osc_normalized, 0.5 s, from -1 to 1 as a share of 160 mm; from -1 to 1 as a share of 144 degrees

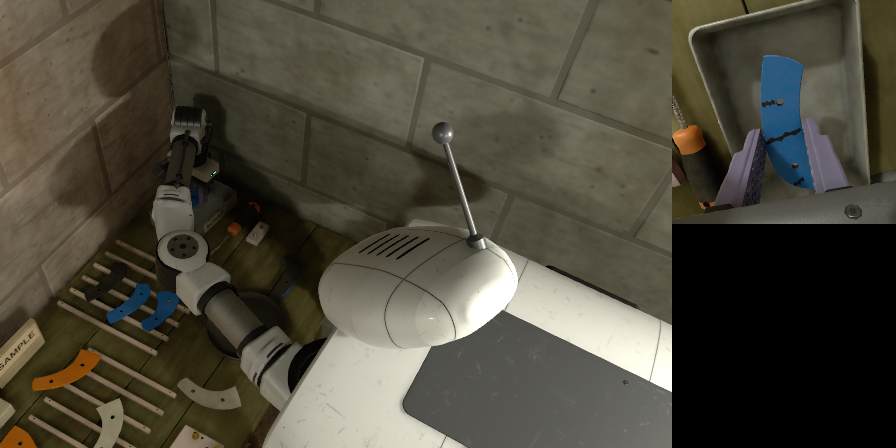R 799 -389 69, 1 1 -100, 100 -4 1, 31. Base. Camera 84 434 1237, 26 -60 -76, -87 -49 9

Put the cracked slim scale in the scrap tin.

[0.001, 0.000, -0.240, 0.000, 0.000, 0.000, 0.48, 0.000, 0.000, 0.000]
